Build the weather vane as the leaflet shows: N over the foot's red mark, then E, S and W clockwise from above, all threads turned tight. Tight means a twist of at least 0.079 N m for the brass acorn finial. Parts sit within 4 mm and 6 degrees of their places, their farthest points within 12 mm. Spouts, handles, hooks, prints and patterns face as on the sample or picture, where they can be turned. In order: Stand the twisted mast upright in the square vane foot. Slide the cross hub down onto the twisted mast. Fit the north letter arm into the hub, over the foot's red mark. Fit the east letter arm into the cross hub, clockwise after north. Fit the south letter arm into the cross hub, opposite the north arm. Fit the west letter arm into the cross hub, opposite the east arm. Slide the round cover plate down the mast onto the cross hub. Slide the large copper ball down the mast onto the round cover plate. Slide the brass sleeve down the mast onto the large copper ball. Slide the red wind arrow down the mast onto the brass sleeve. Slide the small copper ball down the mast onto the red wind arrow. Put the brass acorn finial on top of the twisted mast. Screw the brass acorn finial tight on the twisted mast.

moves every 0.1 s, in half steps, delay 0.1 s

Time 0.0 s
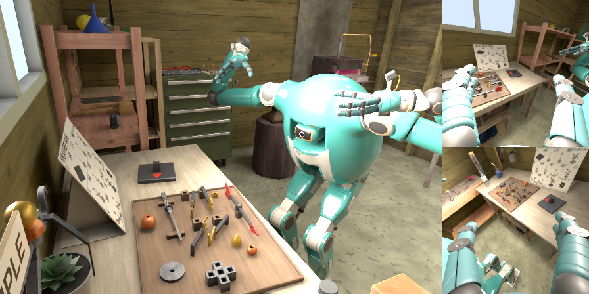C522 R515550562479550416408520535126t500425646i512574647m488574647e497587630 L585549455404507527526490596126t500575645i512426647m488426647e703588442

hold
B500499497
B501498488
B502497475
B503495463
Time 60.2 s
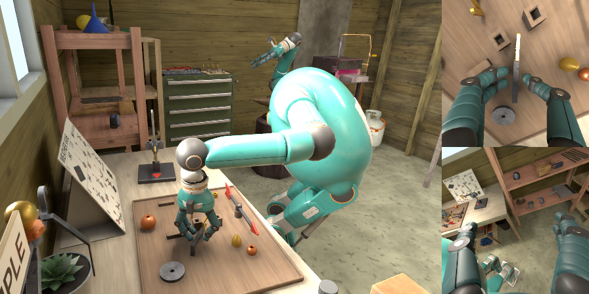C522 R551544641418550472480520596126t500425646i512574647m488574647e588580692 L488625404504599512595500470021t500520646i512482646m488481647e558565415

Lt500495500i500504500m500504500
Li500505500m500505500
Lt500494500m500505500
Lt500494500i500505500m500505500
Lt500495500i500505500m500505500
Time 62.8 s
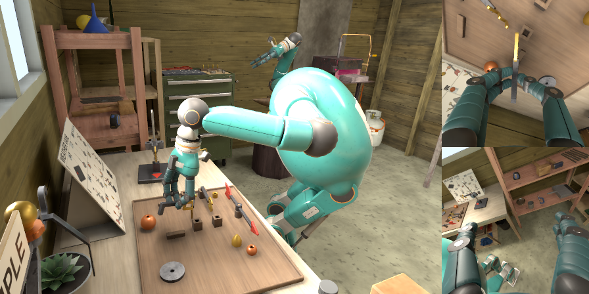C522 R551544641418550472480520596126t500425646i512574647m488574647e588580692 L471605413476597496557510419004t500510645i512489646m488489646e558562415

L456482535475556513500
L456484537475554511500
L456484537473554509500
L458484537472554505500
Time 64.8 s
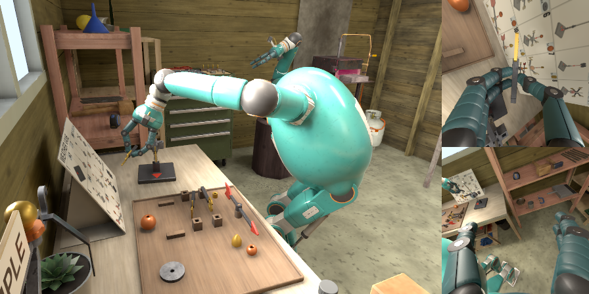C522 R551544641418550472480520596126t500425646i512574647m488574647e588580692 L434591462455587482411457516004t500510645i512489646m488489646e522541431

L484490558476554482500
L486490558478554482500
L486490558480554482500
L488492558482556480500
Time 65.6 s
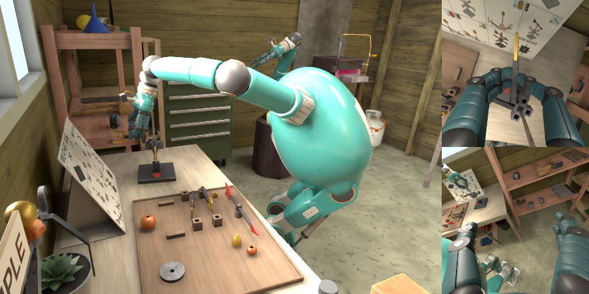C522 R551544641418550472480520596126t500425646i512574647m488574647e588580692 L429588488469595490450493586004t500510645i512489646m488489646e507533449

L495496549496546480500
L496500541498538482500
L499506524500526486500
L500510514501514492500
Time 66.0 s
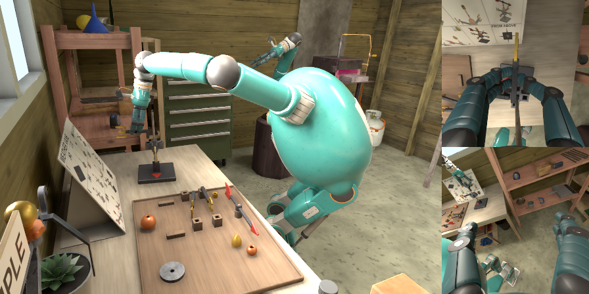C522 R551544641418550472480520596126t500425646i512574647m488574647e588580692 L428588497480598495476500597004t500510645i512489646m488489646e502532457

L501508506502506496500
hold
hold
L498500500498498500500
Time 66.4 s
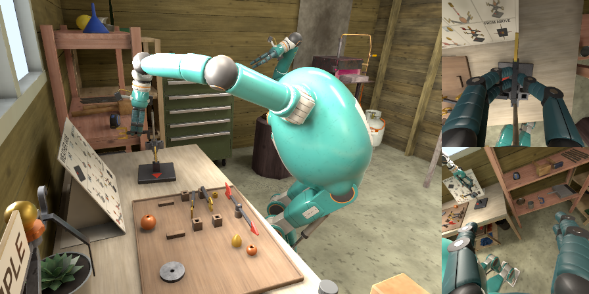C522 R551544641418550472480520596126t500425646i512574647m488574647e588580692 L428589498482598496479500598004t500510645i512489646m488489646e501532458

L496502502494498501500m500517492
L494506505494498501500
L494508505494498501500
L496508502
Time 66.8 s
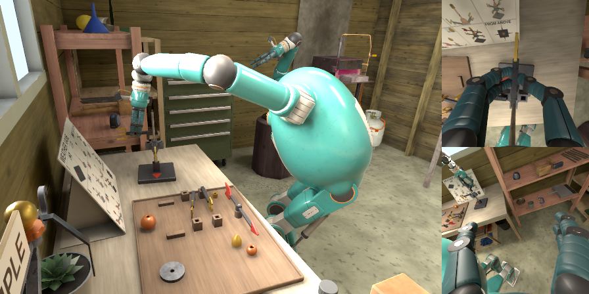C522 R551544641418550472480520596126t500425646i512574647m488574647e588580692 L427590498482598492477504597004t500510645i512489646m488489646e500532461

L498506500
L500504500
hold
hold
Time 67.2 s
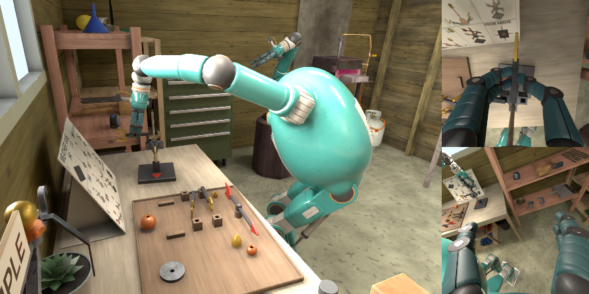C522 R551544641418550472480520596126t500425646i512574647m488574647e588580692 L427591498482598491477504597004t500510645i512489646m488489646e499532461

hold
L500502500
L500506500
L500510500
L500510500500500498500
L500510500
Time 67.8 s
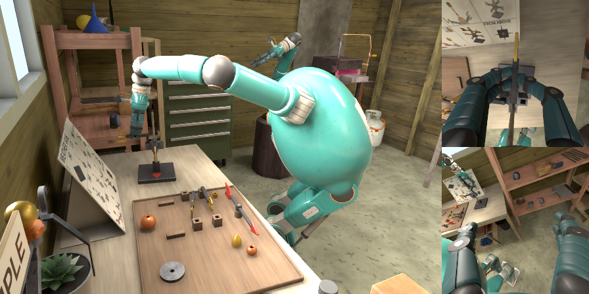C522 R551544641418550472480520596126t500425646i512574647m488574647e588580692 L427593498482598491477504597004t500510645i512489646m488489646e499532461

L500510500
L500510500
L500510500
L500510500
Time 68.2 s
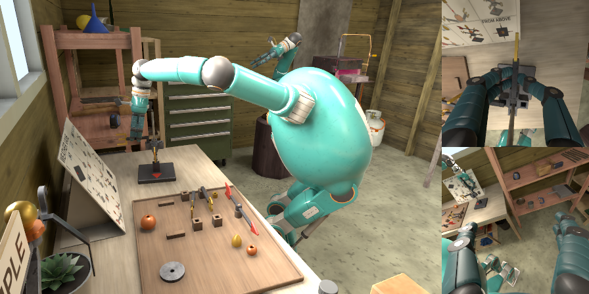C522 R551544641418550472480520596126t500425646i512574647m488574647e588580692 L427595498482598491477504597004t500510645i512489646m488489646e499533461

L500510500
L500510500
L500510500
L500506500
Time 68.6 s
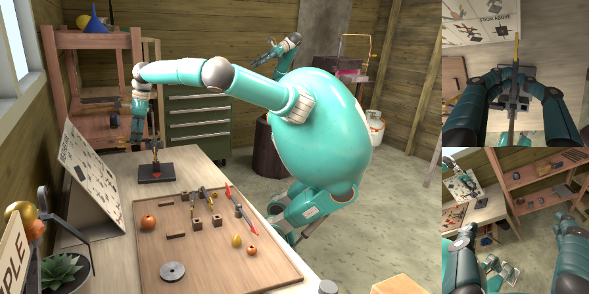C522 R551544641418550472480520596126t500425646i512574647m488574647e588580692 L427598498482598491477504597004t500510645i512489646m488489646e499534461

L500502500
hold
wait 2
L500500500t500490496i500508497m500509497
Lt500499500i500501500m500501500
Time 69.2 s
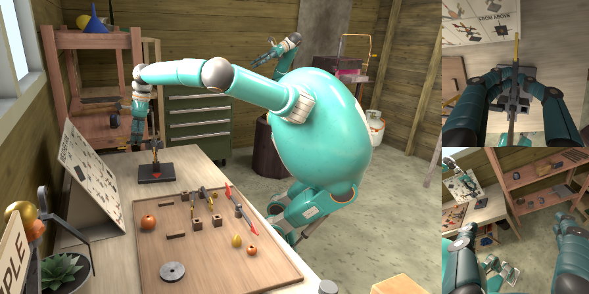C522 R551544641418550472480520596126t500425646i512574647m488574647e588580692 L427598498482598491477504597004t500510645i512489646m488489646e499534461

Lt500502500i500499500m500499500
Lt500503500i500497500m500497500
Lt500503499i500496499m500496499
Lt500506500i500495500m500494500
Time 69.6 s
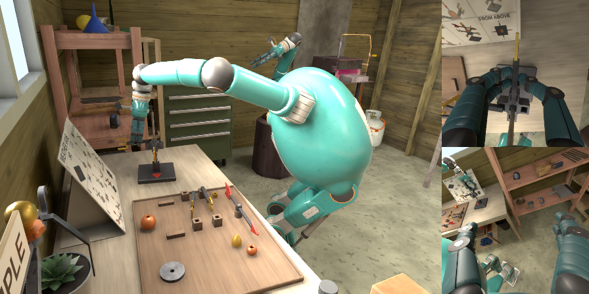C522 R551544641418550472480520596126t500425646i512574647m488574647e588580692 L427598498482598491477504597009t500513646i512487647m488487647e499534461

Lt500505500m500496500
hold
hold
hold
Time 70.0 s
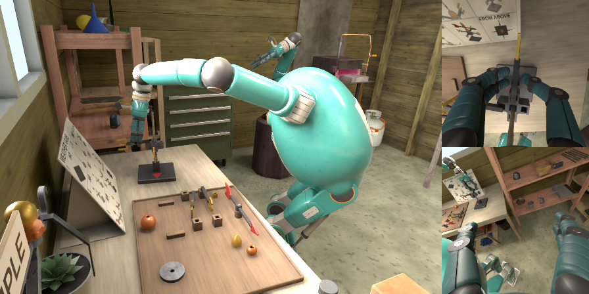C522 R551544641418550472480520596126t500425646i512574647m488574647e588580692 L427598498482598491477504597019t500519646i512483647m488483647e499534461

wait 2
L500482500t500501500i500499500m500499500e500502498
L502462498500498500500
L505444489501494508500
L508436477502490518500
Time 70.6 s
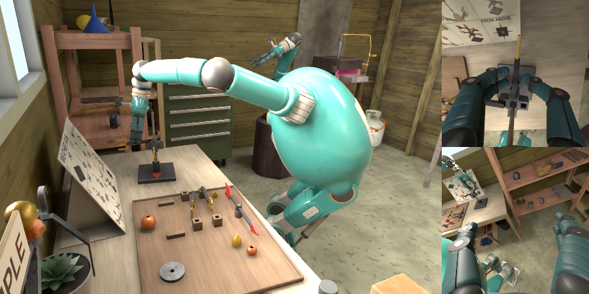C522 R551544641418550472480520596126t500425646i512574647m488574647e588580692 L427593498482598491476504597020t500519646i512482647m488482647e500532459

L517446450505478528500
L526464425510466535500
L535484414514460535500
L541500413518456532500
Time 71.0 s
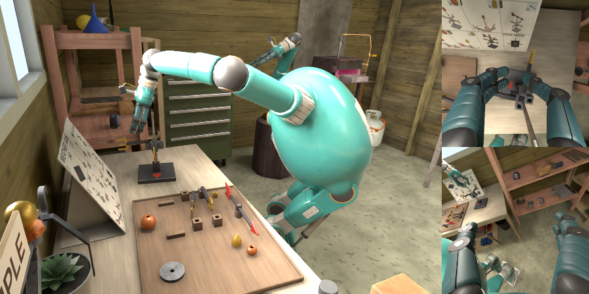C522 R551544641418550472480520596126t500425646i512574647m488574647e587580692 L431582485462592491458492590021t500520646i512482647m488482647e513534441

L547512416521454526500
L554518420522452520500
L561524427526452513500
L567528432527452507500e577548451
